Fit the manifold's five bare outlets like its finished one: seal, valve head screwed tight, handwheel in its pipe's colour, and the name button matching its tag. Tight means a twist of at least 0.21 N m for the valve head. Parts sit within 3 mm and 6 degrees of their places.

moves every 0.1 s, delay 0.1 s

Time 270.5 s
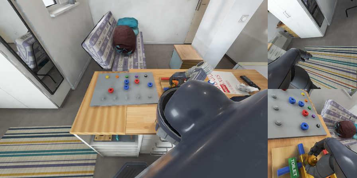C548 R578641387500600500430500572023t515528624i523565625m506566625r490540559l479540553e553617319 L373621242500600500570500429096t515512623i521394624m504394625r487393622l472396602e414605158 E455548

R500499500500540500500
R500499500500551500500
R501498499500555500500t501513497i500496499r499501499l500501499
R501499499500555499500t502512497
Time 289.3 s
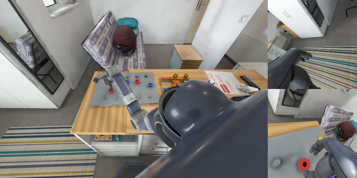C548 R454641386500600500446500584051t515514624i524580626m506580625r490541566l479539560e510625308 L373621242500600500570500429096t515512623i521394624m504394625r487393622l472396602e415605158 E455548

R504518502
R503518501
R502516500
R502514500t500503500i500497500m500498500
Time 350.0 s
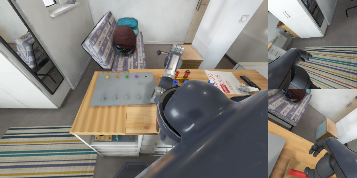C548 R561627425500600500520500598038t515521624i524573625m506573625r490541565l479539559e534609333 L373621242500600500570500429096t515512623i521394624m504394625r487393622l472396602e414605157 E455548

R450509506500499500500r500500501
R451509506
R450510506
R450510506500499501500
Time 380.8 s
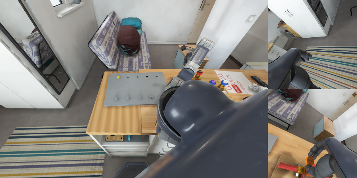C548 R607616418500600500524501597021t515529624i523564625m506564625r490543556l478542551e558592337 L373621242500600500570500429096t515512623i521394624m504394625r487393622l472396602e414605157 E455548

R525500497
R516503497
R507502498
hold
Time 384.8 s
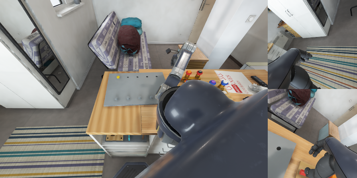C548 R574622420500600500514500599038t515521624i523573625m506573625r490540566l479539559e539607334 L373621242500600500570500429096t515512623i521394624m504394625r487393622l472396602e414605157 E455548

R449507503500496500500
R450507503500496501500
R450507503500497501500
R450507503500497500500
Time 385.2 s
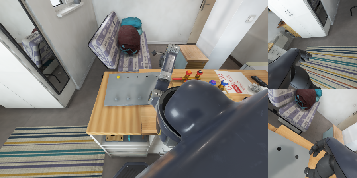C548 R551625422500600500509500600038t515521624i524573625m506573625r490540566l479539559e530611331 L373621242500600500570500429096t515512623i521394624m504394625r487393622l472396602e414605157 E455548

R450507503500497500500
R449507503500497500500
R449507503500497500500
R450507503500497501500
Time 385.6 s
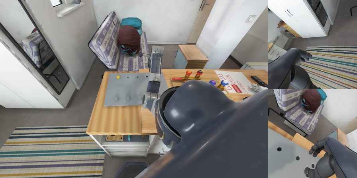C548 R528629424501600500504500600038t515521624i524573625m506573625r490540566l479539559e522612329 L373621242500600500570500429096t515512623i521394624m504394625r487393622l472396602e414605157 E455548

R450507503500497501500
R450506503501497500500
R450506503501496500500
R450507503500496500500
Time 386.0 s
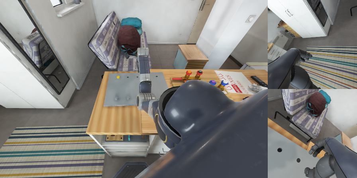C548 R505632426500600500499500600038t515521624i524573625m506573625r490540566l479539559e514611329 L373621242500600500570500429096t515512623i521394624m504394625r487393622l472396602e415605157 E455548

R450507503500497500500
R450507503500497500500
R452508502500497501500
R456508502
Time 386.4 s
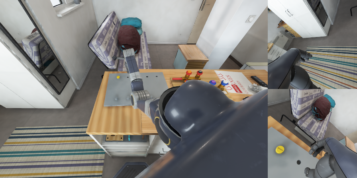C548 R483636428500600500494500600038t515521624i524573625m506573625r490540566l479539559e507606331 L373621242500600500570500429096t515512623i521394624m504394625r487393622l472396602e415605157 E455548

R463508502501499500500
R470509502501499500500
R479509501
R488508500
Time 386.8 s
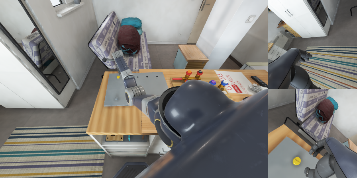C548 R467640429500600500492500600038t515521624i524573625m506573625r490540566l479539559e501601332 L373621242500600500570500429096t515512623i521394624m504394625r487393622l472396602e415605157 E455548

R495505500
R499501499
hold
hold
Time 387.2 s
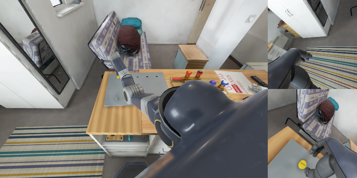C548 R465642429500600501492499600038t515521624i524573625m506573625r490540566l479539559e501601332 L373621242500600500570500429096t515512623i521394624m504394625r487393622l472396602e415605157 E455548

R501508499
R502516499
R502519499
R501518499
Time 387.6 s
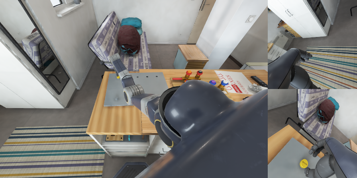C548 R465647429500600500492500600038t515521624i524573625m506573625r490540566l479539559e501601332 L373621242500600500570500429096t515512623i521394624m504394625r487393622l472396602e415605157 E455548

R501516499
R502513499t500505500i500496500m500496500
R502510499i500490500m500490500
R501507499t500505500i500495500m500495500
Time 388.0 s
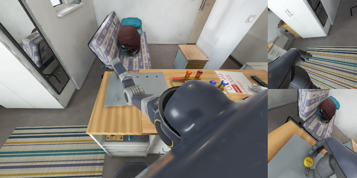C548 R465654429500600500492500600034t515523624i524571625m506571625r490540566l479539559e502602332 L373621242500600500570500429096t515512623i521394624m504394625r487393622l472396602e415605157 E455548

R501503499500499500500t500505500i500495500m500495500
Ri500497500m500497500
Rt500505500
Rt500504499m500498499
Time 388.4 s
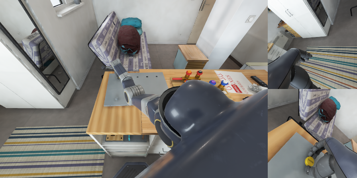C548 R465655430500600500492500600024t515526625i524565626m506565626r490540566l479539559e502602332 L373621242500600500570500429096t515512623i521394624m504394625r487393622l472396602e415605158 E455548

R501502499500501500500t501509498i499497499m500496498r500500498l500501498
Rt502515496i499494498m500494497r500500497l501500497
Rt502515496l501500497
Rt502516496i499493498m499493498r500500497l501500497
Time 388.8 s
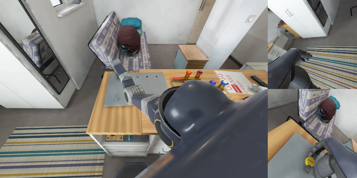C548 R465655430500600500492500600022t515528624i523564625m507564625r490540563l479539557e502602332 L373621242500600500570500429096t515512623i521394624m504394625r487393622l472396602e415605158 E455548

R501500499r500500497
R501494499l500500498
R502487499m500493497r500500497l500500498
R507476497
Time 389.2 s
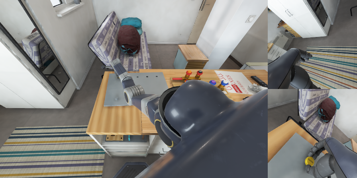C548 R465652429500600500492500600021t515528624i523564625m506564625r490540560l479539554e502602332 L373621242500600500570500429096t515512623i521394624m504394625r487393622l472396602e415605157 E455548

R515469495t501514496r500501497l500501498
R530472492
R544479489
R551484487m500493498r500501498l500501499
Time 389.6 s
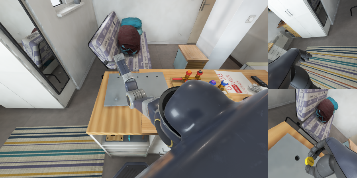C548 R477641426500600501492499600021t515528624i523564625m506564625r490541558l479540552e506609328 L373621242500600500570500429096t515512623i521394624m504394625r487393622l472396602e415605157 E455548

R553487486499501500500
R553489486
R553489486t500514496r499502499l500501499
R553490487
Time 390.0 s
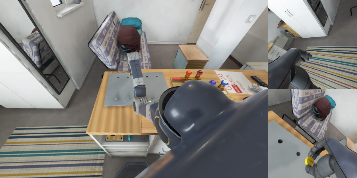C548 R500636420500600501493499600021t515528624i523564625m506564625r490542556l478541551e514616324 L373621242500600500570500429096t515512623i521394624m504394625r487393622l472396602e415605157 E455548

R552491487499501500500
R552491486
R552490486500501500500
R553490486
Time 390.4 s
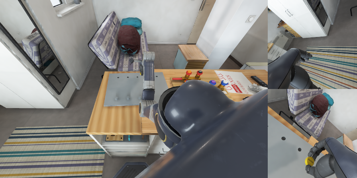C548 R523631414500600501495499600021t515528624i523564625m506564626r490543556l478542551e521619321 L373621242500600500570500429096t515512623i521394624m504394625r487393622l472396602e414605157 E455548

R552491486
R552491486499501500500
R552490487
R552490487
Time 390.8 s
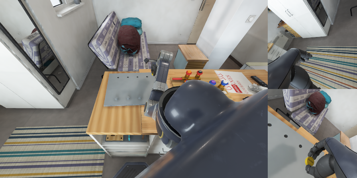C548 R546627408500600500496500600021t515528624i523564625m506564626r490543556l478542551e529619322 L373621242500600500570500429096t515512623i521394624m504394625r487393622l472396602e414605157 E455548

R552491486500501500500
R552490486
R552490486
R552491486500501499500
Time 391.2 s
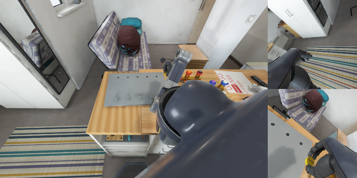C548 R569623402499600500497500600021t515528624i523564625m506564626r490543556l478542551e538616325 L373621242500600500570500429096t515512623i521394624m504394625r487393622l472396602e414605157 E455548

R552490486
R552490486500501500500
R552490486
R551490486500501500500
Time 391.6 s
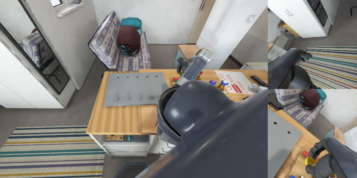C548 R592619396500600500498500600021t515528624i523564625m506564626r490543556l478542551e549610328 L373621242500600500570500429096t515512623i521394624m504394625r487393622l472396602e414605158 E455548

R551491486
R550492486
R548493486500501499500
R541495488
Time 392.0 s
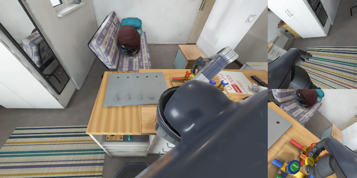C548 R614616391500600500499500600021t515528624i523564625m506564626r490543556l478542551e562602328 L373621242500600500570500429096t515512623i521394624m504394625r487393622l472396602e414605158 E455548

R534498490
R524501493
R516504495
R508503497
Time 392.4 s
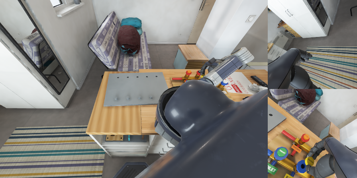C548 R625617388500600500499500600021t515528624i523564625m506564626r490543556l478542551e569597327 L373621243500600500570500429096t515512623i521394624m504394625r487393622l472396602e414605158 E455548

R502500498
hold
hold
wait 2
R500506498500498501500
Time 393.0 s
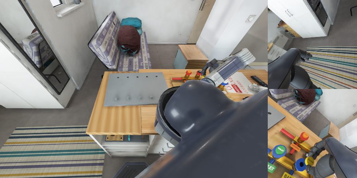C548 R626617388501600500499500600021t515528624i523564625m506564626r490543556l478542551e570597327 L373621243500600500570500429096t515512623i521394624m504394625r487393622l472396602e414605158 E455548

R500512498500495501500
R500515498500495500500
R500515498
R500513499501499500500
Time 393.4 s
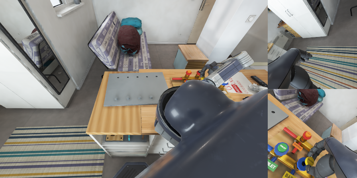C548 R626623387500600499493501600021t515528624i523564625m506564626r490543556l478542551e570599325 L373621243500600500570500429096t515512623i521394624m504394625r487393622l472396602e414605158 E455548

R500509499
R500507499
R500506498
R500506498
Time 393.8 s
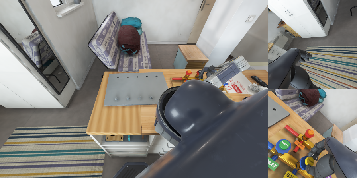C548 R626627388500600500493500600021t515528624i523564625m506564626r490543556l478542551e569600325 L373621243500600500570500429096t515512623i521394624m504394625r487393622l472396602e414605158 E455548

R500505499
R500504499
R500503499
hold
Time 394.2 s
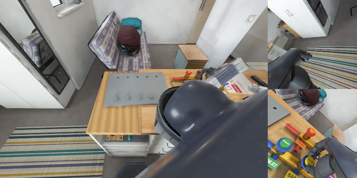C548 R626629388500600500493500600021t515528624i523564625m506564625r490543556l478542551e569601324 L373621243500600500570500429096t515512623i521394624m504394625r487393622l472396602e414605158 E455548

hold
hold
R500500499t500507498i500496499m500496498
R500499498t500501500i500500501m500500501
Rt500499500i500502500m500502500
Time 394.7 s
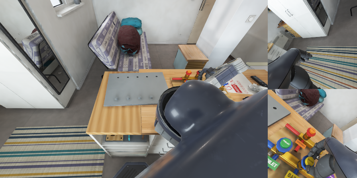C548 R626629387500600500493500600022t515527624i524564626m506564625r490543556l478542551e569601324 L373621243500600500570500429096t515512623i521394624m504394625r487393622l472396602e414605158 E455548

R501498499t500498500i500503500m500503500
R501493499t500497500i500504500m500504500
R501486498t500495500i500506500m500506500r500499502l500499501
R504477497500502500500t500497500m500504500r501496503l501497503
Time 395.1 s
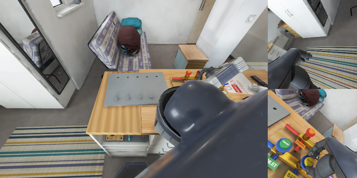C548 R626626387500600500493500600030t515524624i524569626m506569626r490543556l478542551e569600325 L373621243500600500570500429096t515512623i521394624m504394625r487393622l472396602e414605158 E455548

R507470495500503500500r500499505l500499504
R513463492500505500500r500499504l500499503
R518459489500507500500t500497500i500503500m500503500r500501505l501499506
R520460488500507500500t500489500i500511500m500511500r500499505
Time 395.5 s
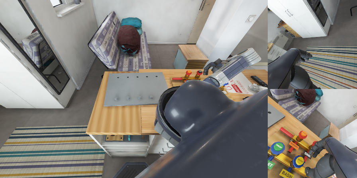C548 R631611385500600500501500600035t514522624i524572626m506572626r490541562l478539556e574592326 L373621242500600500570500429096t515512623i521394624m504394625r487393622l472396602e414605158 E455548

R519463489500506501500
R516468490500505501500r500500502
R514474492500505500500r500500501
R511483493
